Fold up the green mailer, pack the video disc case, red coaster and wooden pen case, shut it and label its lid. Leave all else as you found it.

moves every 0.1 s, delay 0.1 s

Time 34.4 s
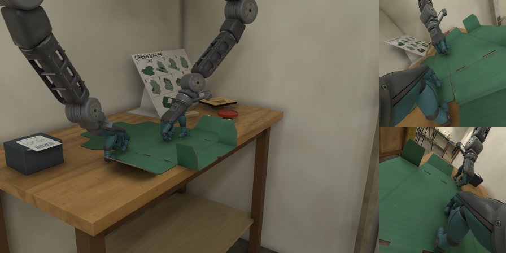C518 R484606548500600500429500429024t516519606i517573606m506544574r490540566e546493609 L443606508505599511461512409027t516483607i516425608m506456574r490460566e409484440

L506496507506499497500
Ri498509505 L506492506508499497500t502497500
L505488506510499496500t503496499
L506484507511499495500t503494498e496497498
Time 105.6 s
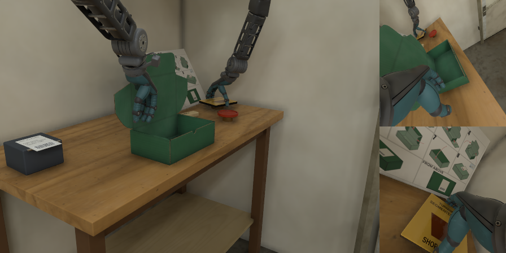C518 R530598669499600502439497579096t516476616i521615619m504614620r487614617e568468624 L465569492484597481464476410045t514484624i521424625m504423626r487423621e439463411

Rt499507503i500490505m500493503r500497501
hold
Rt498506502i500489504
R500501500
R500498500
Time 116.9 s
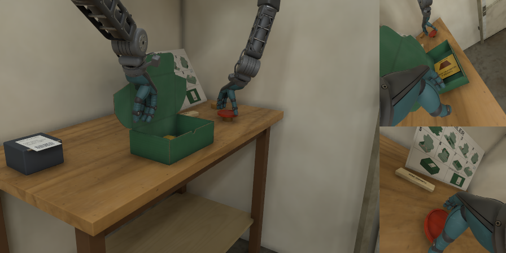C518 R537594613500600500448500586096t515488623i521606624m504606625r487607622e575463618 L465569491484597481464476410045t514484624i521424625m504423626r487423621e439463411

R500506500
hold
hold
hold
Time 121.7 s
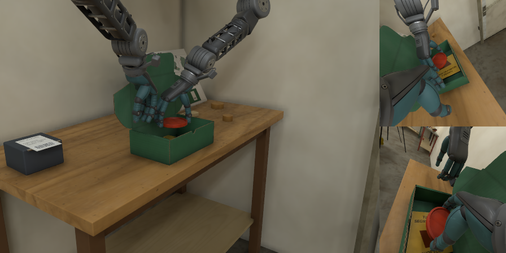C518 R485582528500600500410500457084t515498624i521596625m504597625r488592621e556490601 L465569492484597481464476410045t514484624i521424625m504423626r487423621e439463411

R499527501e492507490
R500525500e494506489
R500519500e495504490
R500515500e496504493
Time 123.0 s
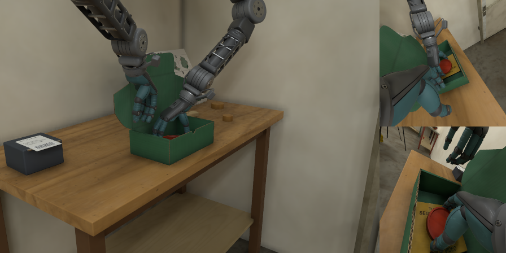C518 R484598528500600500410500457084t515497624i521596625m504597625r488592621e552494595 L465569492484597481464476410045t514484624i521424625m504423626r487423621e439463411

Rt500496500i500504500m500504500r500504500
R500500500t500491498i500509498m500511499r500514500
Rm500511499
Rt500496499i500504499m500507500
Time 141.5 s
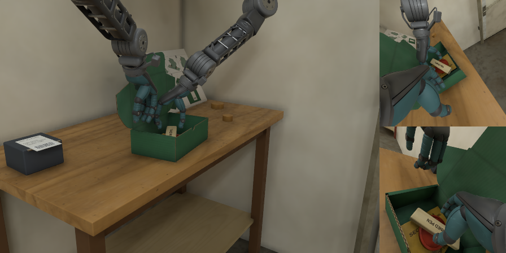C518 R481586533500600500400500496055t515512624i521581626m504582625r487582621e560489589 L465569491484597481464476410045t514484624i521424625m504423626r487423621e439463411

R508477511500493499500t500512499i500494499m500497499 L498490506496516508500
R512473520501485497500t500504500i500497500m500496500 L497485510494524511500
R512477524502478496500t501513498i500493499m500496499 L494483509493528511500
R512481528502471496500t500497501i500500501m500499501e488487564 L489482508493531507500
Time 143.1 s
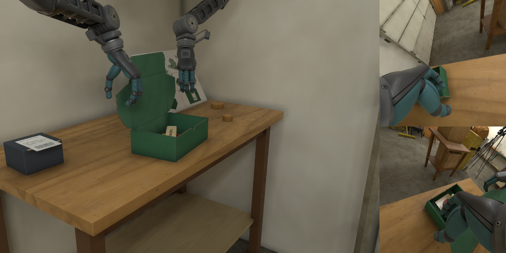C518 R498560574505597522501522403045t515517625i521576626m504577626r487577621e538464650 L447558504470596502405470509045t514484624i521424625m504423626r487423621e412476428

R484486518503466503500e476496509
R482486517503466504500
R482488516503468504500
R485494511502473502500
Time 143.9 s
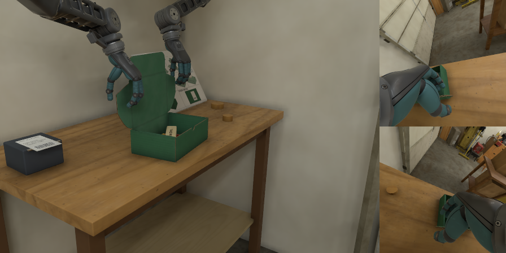C518 R485555582480595523564530429045t515517625i521576626m504577626r487577621e522464654 L447559505471596502405471509045t514484624i521424625m504423626r487423621e413479430

R493511490500497499500
R496506494
hold
hold
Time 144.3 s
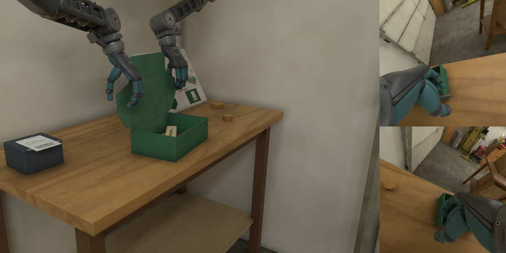C518 R483558579480596522567529432045t515517625i521576626m504577626r487577621e516469651 L447559505471596502405471509045t514484624i521424625m504423626r487423621e413479430

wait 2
R501500499499500500500t500506500i500494500m500494500r500495500 L501500500t501495500i500505500m500505500r500505500
hold
R502500499t500505500i500493500m500494500r500495500 L502500499500500499500t500495500i500505500m500506500r500505500
R502500499499500499500t500505500i500493500m500494500r500495500 L502500499t500496500i500505500m500506500r500505500
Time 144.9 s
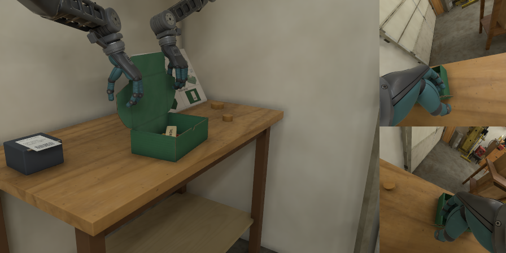C518 R483558579480596521567529432037t515521625i521572626m504572626r487574621e516469651 L448559505471596502405471509038t515480624i521428625m504427626r487427621e413479430

R503500498t500505500i500493500m500494500r500495500 L503500499500500499500t500496500i500505500m500506500r500504500
R502500498t500505500i500493500m500494500r500495500 L503500500500500499500t500496500i500505500m500506500r500505500
R502500498499500499500t500505500i500493500m500494500r500495500 L503500499t500496500i500505500m500506500r500504500
R502500498t500505500i500493500m500494500r500495500 L503500499500500499500t500496500i500505500m500506500r500504500
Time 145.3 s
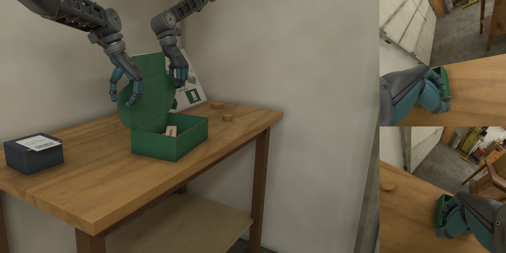C518 R484559578481596520567528431023t515526625i521563626m504565626r487567621e516469651 L449559505472596502404472509027t515476624i521434626m504434626r487432621e413479430

R502500498t500506499i500493499m500494499r500495500 L503500499500500498500t500496500i500506500m500506500r500504500
R503500498499500500500t500503499i500493499m500494499r500495500 L503500500t500496500i500506500m500506500r500504500
R503500498499500499500t500500499i500494500m500494500r500495500 L502500499t500495500i500506500m500506500r500504500
R503500498499500499500t500499500i500496500m500495500r500495500 L503500499501500499500t500495500i500506500m500506500r500505500
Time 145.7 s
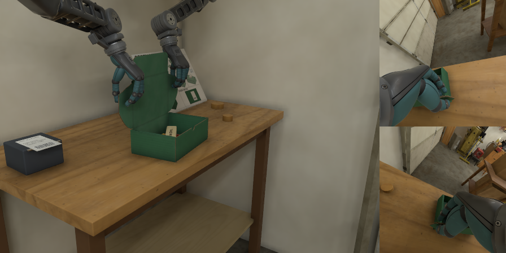C518 R485559577482596519567526431010t515531624i521554625m504557625r487561621e517469651 L450559505474597502404474509015t515471624i521441626m504442626r487438621e413478430

R502500497498502499500m500495500r500495500 L503499499501498498500t500495500i500506500m500506500r500505500
R503500497497505499500t500505499i499497498m500500499r500490500 L504500500501495497500t500499499i500502499m500501499r500508500
R504500495496511499500t501512497i499494498m501499499 L506500501501490496500t501491497i500504498m500502498r500502500e506497493
R504500492495516498500t501518495i499492497m501498498r501497499 L508500502502484495500t502483494i499507496m500504497r500503499
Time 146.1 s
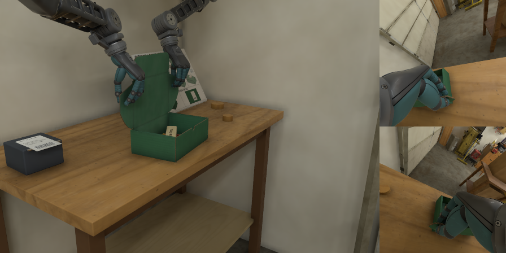C518 R486559576484597517566524428006t515529624i521550625m504552625r487554622e518469651 L451559504477597502403477506006t515468625i521447626m504447626r487443622e413478429

R504501491493521498500t501518494i500492497r502495498 L511500502503479493500t502480493i499508496m500505497r501504498
R504501490492524498500t501517494i500493497 L511500503504476492500t501483494m501506497
R505501489492526498500t500518494i499491496m500497499r501496498 L511500504504474492500i500505498m501506497
R504501489492526498500r500496498 L511500504504474492500i500506498
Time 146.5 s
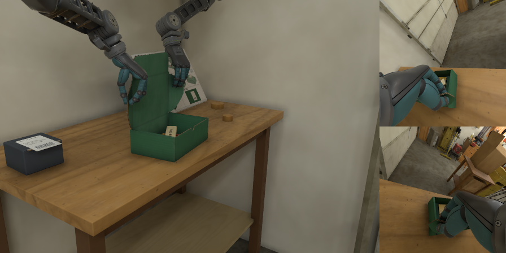C518 R488559573491599512545515412000t517534623i522546624m505551623r488552622e525467652 L455559505485599500403485480000t516464623i520451623m504448625r488445621e416474424

R503501489491525499500 L511500504505475492500t500484494m500506497
R503501489491525500500 L511500504506475493500i500507497
R502502489491525502500 L510501504507475494500
R502503489491525504500 L509501505509475495500
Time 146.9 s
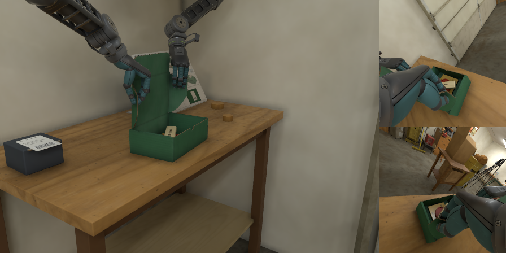C518 R490559568496600503512503401000t517534624i521547624m505550624r487551622e533464651 L460559506495600502416497447000t517464623i521451624m504448625r488446621e419469419

R501503489490525506500 L509501506510476496500
R500503489490525507500 L509501507511476496500
R500504489491525507500 L509501507511476496500
R500504488491524507500i498489495 L508502507511476497500
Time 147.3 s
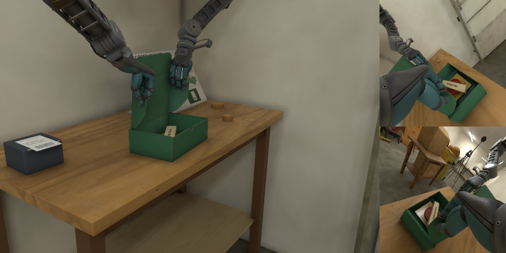C518 R490559564489599492478490403000t517535623i521547624m505550624r487550622e543462649 L464560509499599513439510422000t517463623i522451624m504449624r488446621e427465414

R501505489493520507500 L509503505510480499500
R502506490495516508500 L509503503509483501500
R503507491497513509500i502487494r500499500 L509505501509487503500t499485495i498509496r500501500
R507511492500510512500 L512508499509490507500
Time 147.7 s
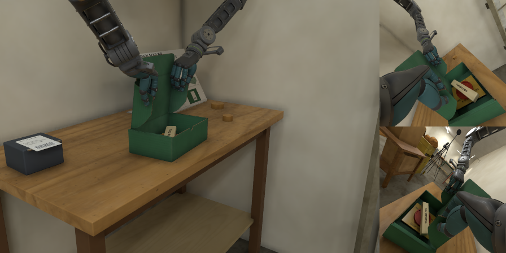C518 R490560559477596487453477415000t515536623i517548625m505550624r487550621e555463641 L467561512496596526464523410000t517463623i522450624m504449624r488446621e443463411

R511514492503507515500 L513512497510494512500
R516519490506503518500 L516516493510497516500
R519524490510500521500 L518521491510500521500e531509512
R519528492512498522500 L518525490509502524500
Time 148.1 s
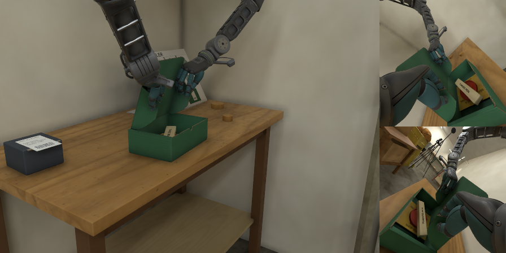C518 R494564556458590492450469419000t516535623i525547624m505549623r487550622e568464628 L472565511480590538469531410000t516463623i520450624m504449624r488446621e457463412

R518530494513496522500e510516463 L516527490508504524500
R514529496513495519500 L513525491507505522500
R511525497511494515500 L510522492505506518500
R507518498507496509500t503516495i494487494m500497499r501497499 L506514495503504512500i500511495m501506497
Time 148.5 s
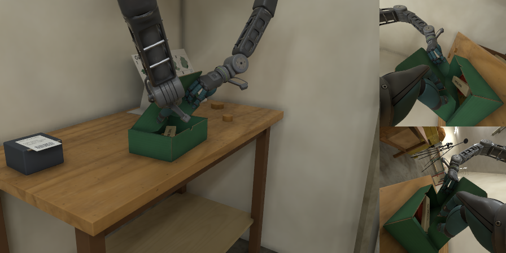C518 R500573554433574505462471412000t515535623i525547624m505550624r487551622e574470613 L478575507454574549455529415000t516463623i520450624m504449624r488447621e467469419

L502506498
R500504500501499500500
R499502500
Rt506516494i500487494m500497498
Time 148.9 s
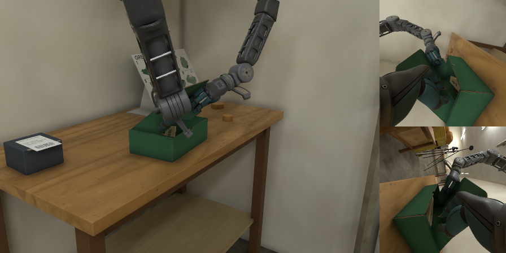C518 R502577554426567507468474409000t513535623i520547625m504550624r487551623e573472609 L479578506449567553449526418000t516463623i520450624m504449624r488447621e469472423

Rt505513496i500490496 Lt499486495m500504498r500501499
R499501500t502505499i501496499m500499500r500499500
R500501500t500499500i500501500m500501500r500501500
R501501499t500497500i500503500m500503500r500503500
R501500498t501496500i500508502m500505500r500505500
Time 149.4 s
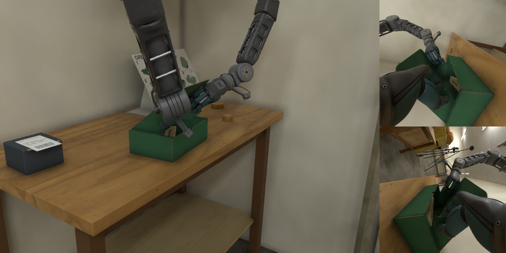C518 R502577554427568507468475409001t513533624i520548625m504550624r487552623e573472609 L479578506449568553449526418000t516463623i520450624m504449624r488447620e469472422

R505499497t502485500i500525499m500514500r501516500
R509497495t503471500i500540499m500526501r500528500
R515496493t502465500i501539498m500537501r500532499
R519495491t501476500i501529499m500530501r500525500
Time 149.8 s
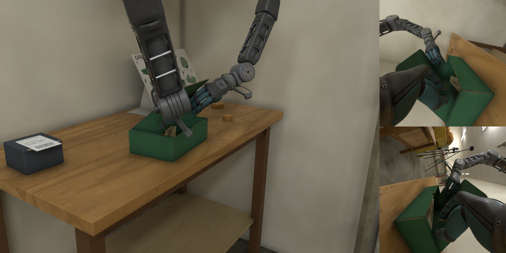C518 R504577552427568507468475409037t515517624i519571626m504566624r488569623e574472609 L479578506449568553449526418000t516463623i520450624m504449624r488447621e469472422

R525494494t500490500i501514500m500520500r500518499
R528493500r500511499
R532492513498501497500
R532492525495502494500
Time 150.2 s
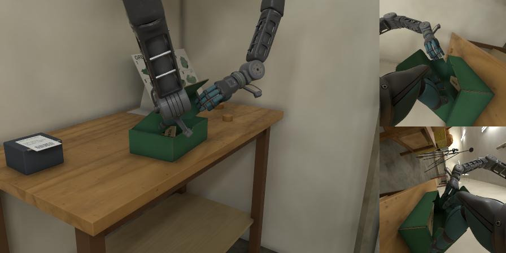C518 R513574550427568507468475409090t515494624i520599625m504598626r487598622e577468608 L479578506449568553449526418000t516463623i520450624m504449624r488447621e469472422

R527490534491503488500
R519489537487505483500
R506488533485508478500
R495488528486510474500
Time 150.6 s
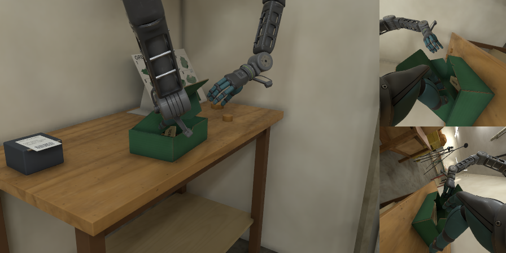C518 R525571562438579501460470413090t515494625i521599625m504599625r487600622e577458620 L479578506449568553449526418000t516463623i520450624m504449624r488447621e469472422

R482487520489512472500 Lt498486495i499512494
R473486515492513471500
R468485510493514471500
R466486510493514470500
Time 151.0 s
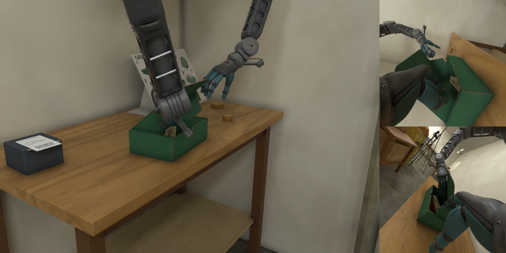C518 R520567570471596494436476427090t515494625i521599625m504599625r487600622e573450632 L479578506449568553449526418000t514463623i517450624m504449624r488447621e469472422

R466487509494514471500
R463489508497514472500 Lt501486496i503513494m500504499
R461494503502515474500
R456499500509516476500
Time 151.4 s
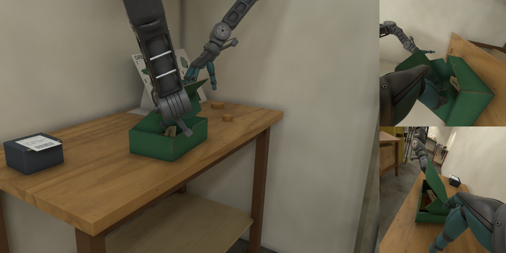C518 R508561574510599488419501442090t515494625i521599625m504599625r487600622e574450631 L479578506449568553449526418000t514463623i520450624m504449625r488447621e469472422

R451505497516517478500e494568429 Lt501484494i495506497
R447508494521517480500e473575429
R447512487521517481500 Li495507496
R453514476517517481500 Lt502485495i497510495
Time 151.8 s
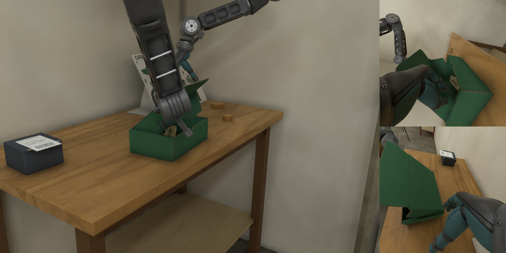C518 R490562573538592500413536466090t515494625i521599625m504599625r487600622e572475605 L479578506449568553449526418000t514463624i523451624m504449625r488446621e469472422

R461518465511517481500
R470521458507517482500
R480522460503514486500e454521468 Lt504486495i499511495m501505497
R488522467502510491500e466514492
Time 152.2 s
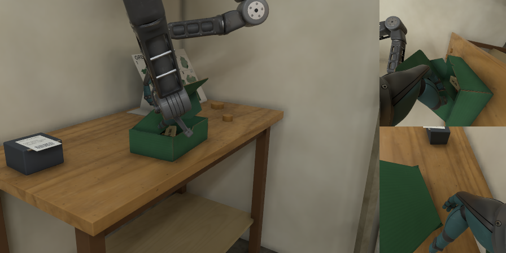C518 R474569561562579502421562495090t515494625i521599625m504599625r487600622e550496580 L479578506449568553449525418000t513463623i520451624m504449625r488446621e469472422

R497520481501505496500e480509509
R502517489e492504509
R505512495 Lt506485495i502511495m500504498
R504508497
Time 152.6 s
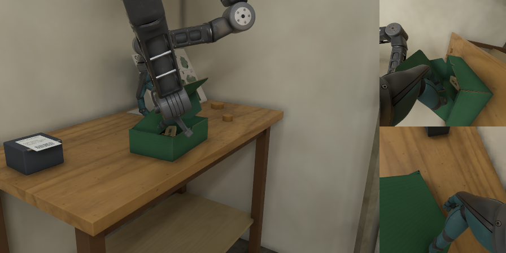C518 R472577551568573498427568503090t515494625i521599625m504599625r487600622e540500579 L479578506449568553449525418000t512464623i518451623m504449625r488446621e469472422

R503504498
Li497509495
Rt500501500
hold
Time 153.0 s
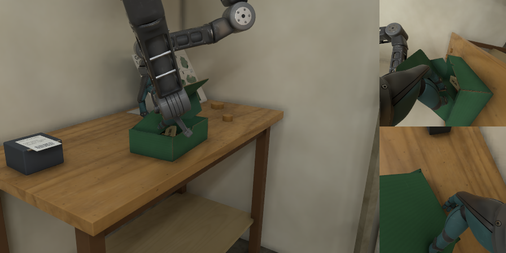C518 R472579550568573497427568503091t515493624i521599625m504599625r487600622e540500579 L479578506449568553449525418000t514464624i522452624m504449625r488446621e469472422

hold
Lt504491498i500506498m500502499r500501500
Rt501501500 L501499500t500499500i500501500m500501500r500501500
L502499500t500502500i500498500m500498500r500498500
Rt501502500 L503499499t500504500i500496500m500496500r500496500
L506498497t501508500i500488501m500486500r500490500
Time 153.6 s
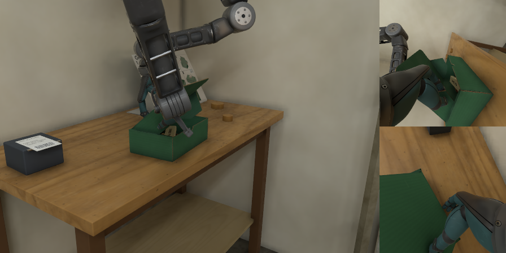C518 R473578550568573497427568503091t515494624i521599625m504599625r487600622e540500579 L479578506449568553449526418001t513466624i520450624m504448625r488446621e469472422

L510497495t502522500i501476502m500481500r500482500
L515496492t502532499i501470502m500471500r500470500
L518495489t502532500i501463501m500468501r500470502
L519494484t501524498i500471499m500467500r500474501
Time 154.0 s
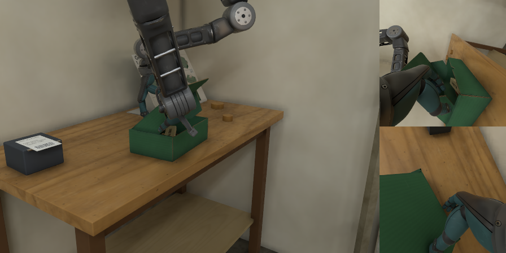C518 R473578550568573497427568503090t515494624i521599625m504599625r487600622e540500579 L483577504449568553449526418046t515488625i520426626m504427626r487425622e471471422

Rt501502501 L518493478t500513498i500483498r500484499
L511492469499500498500i500492498r500488498
L505491462497501494500r500493499
L500489462493501487500e474479476
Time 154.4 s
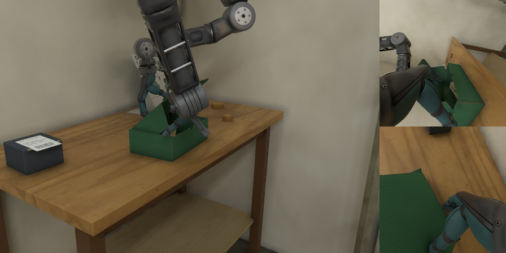C518 R473578550568573497427568503090t515494624i521599625m504599625r487600622e540500579 L490574496449569552450526418096t515512623i521396625m504394626r487397622e472466420

L501487467490502480500e459479474
L503485474488502475500e450480476
Rt501502501 L505485478487502472500
L507483484485503471500
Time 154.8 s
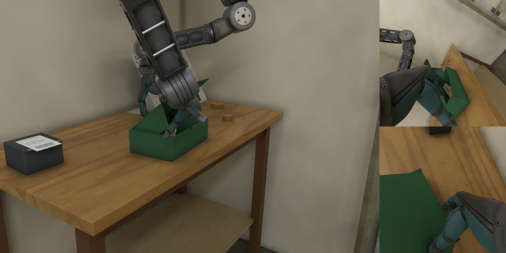C518 R473578550568573497427568503090t515494624i521599625m504599625r487600622e540500579 L491570482470585544454527415096t515513623i521395624m504394626r487393622e458458410

R501501500 L507480490484503471500
Rt501502500 L509475503481504473500
L512471515479505475500
L515466526478506477500
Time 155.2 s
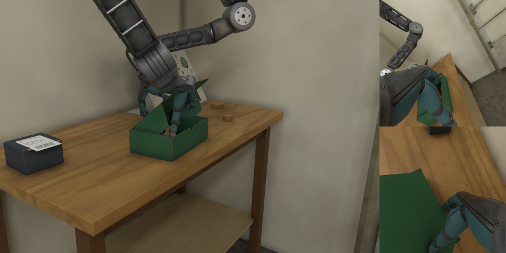C518 R472579550568573497427568503090t515494625i521599625m504599625r487600622e540500579 L495562477507597523461524411096t515513623i521395624m504394626r487393622e440452406

Rt501503500 L515464531477507477500e495509504
L517464535477507477500e494525511
L516469537477506477500e496540519
L515478541479505476500e506552527
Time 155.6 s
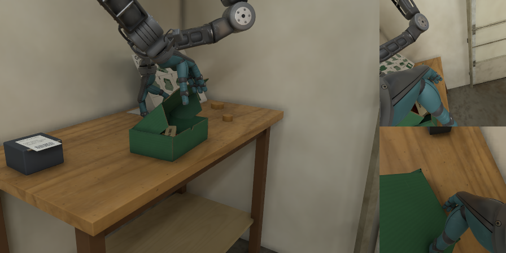C518 R473579550568573497427568503090t515494624i521599625m504599625r487600622e540500579 L503548488539591491459509409096t515513623i521395624m504394626r487393622e437455407

L515487545481504474500
L514496545485502476500
Rt501504501 L511501539489501480500
L506502524494500488500
